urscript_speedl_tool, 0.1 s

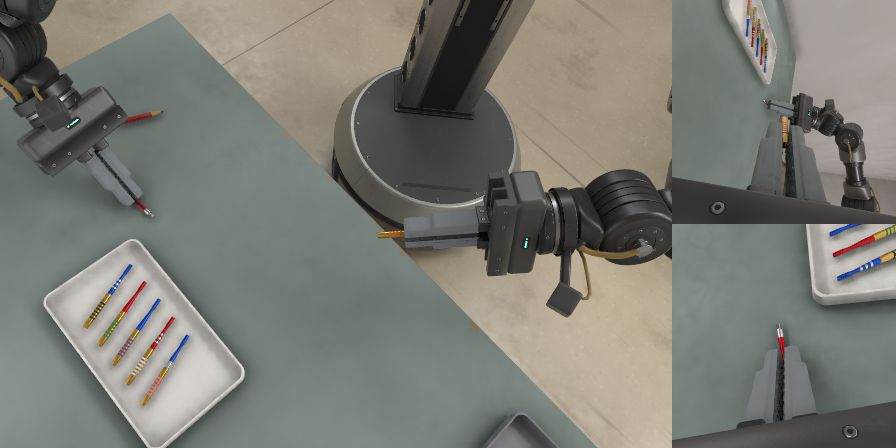R -193 620 317, 54 71 -44, -63 0 -77, 4. L 141 495 224, -97 25 -2, -25 -93 29, 5. Camera 636, 10 90 42, 99 -11 0

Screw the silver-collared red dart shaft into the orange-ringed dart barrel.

speedl(in_tool([0.000, 0.000, 0.000, 0.00, 0.00, 0.00]), a=5) # right
rq_move(255) # right
speedl(in_tool([0.000, 0.000, 0.000, 0.00, 0.00, 0.00]), a=5) # left
rq_move(255) # left
